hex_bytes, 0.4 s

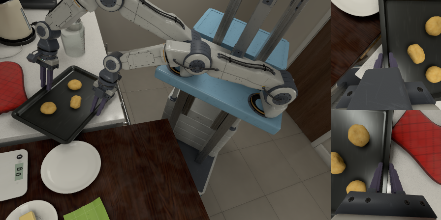R -372 745 648, -14 94 -31, -91 0 41, 19. L -146 748 549, -27 93 -25, -91 -16 39, 18. Camera 787, 16 77 62, 98 -20 0

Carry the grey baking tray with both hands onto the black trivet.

8027FC8057F780A7F97727FC7FB8047FF7FC80977C
